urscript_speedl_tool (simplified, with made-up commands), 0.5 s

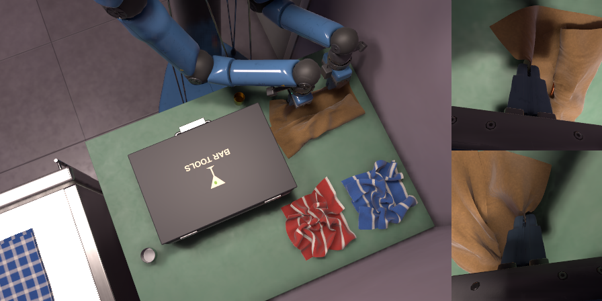R 218 1286 462, -1 100 1, -39 -2 92, 2. L 346 1286 519, 7 98 -17, 38 -18 -91, 2. Base. Camera 1339, 0 97 22, 100 0 0

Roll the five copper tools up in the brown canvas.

right: speedl(in_tool([0.001, -0.058, -0.043, 0.26, -0.01, 0.00]), a=5)
right: rq_move(255)
left: speedl(in_tool([0.000, 0.065, -0.029, -0.20, 0.00, 0.00]), a=5)
left: rq_move(255)
set_base([0.000, 0.000, 0.000])
